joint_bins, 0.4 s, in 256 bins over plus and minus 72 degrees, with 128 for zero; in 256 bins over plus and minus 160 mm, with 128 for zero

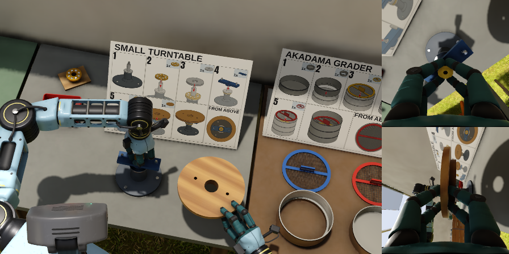R joints -4 29 6 102 122 -63 97, 482 -185 125, 43 90 11, 4 10 -99, 5, tips 19 -11 131, 19 10 130, -19 10 130, -19 -11 131. L joints 93 33 -89 93 -88 92 -57, 496 114 122, 0 0 -100, -45 -89 0, 0, tips 19 7 131, 19 -8 131, -19 -9 131, -19 10 131. Torso joints 651. Base. Camera -275 -353 1717, 50 21 -84, 49 -87 8

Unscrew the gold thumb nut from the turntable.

128 128 128 128 128 128 128 0 128 128 128 128 128 128 128 128 128 128 128 128 131 128 124 128 130 126 213 0 128 128 128 128 128 128 128 128 128 128 128 128 129 128 128 128
